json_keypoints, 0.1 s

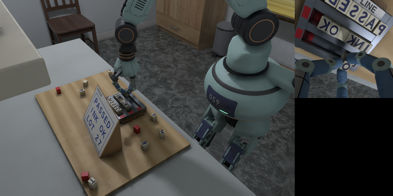R 356 -226 871, 1 -6 -100, 0 -100 6, 13, tips 0 -11 142, 15 4 145, -16 5 145. Base. Camera 723 435 1429, -45 -64 -62, -82 58 0
{"arm": {"points": [355.0, -218.5, 991.2, 356.0, -209.4, 870.4, 355.9, -242.0, 872.4], "thumb": [0.0, -10.7, 142.4], "index": [15.2, 4.1, 144.7], "middle": [-15.9, 4.9, 145.1]}, "base": [0.0, 0.0, 0.000]}

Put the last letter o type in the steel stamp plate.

{"arm": {"points": [355.0, -217.6, 987.9, 355.8, -214.5, 867.5, 355.8, -234.5, 868.6], "thumb": [0.0, -10.0, 142.0], "index": [3.3, 2.0, 139.1], "middle": [-3.6, 2.5, 139.8]}, "base": [0.0, -0.2, 0.000]}
